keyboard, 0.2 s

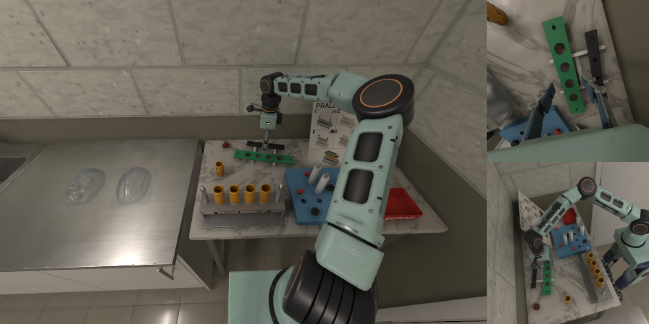R 102 548 613, 0 100 0, 16 0 99, 66. Base. Camera 647, 0 74 68, 100 0 0

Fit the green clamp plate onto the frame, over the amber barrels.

> f10
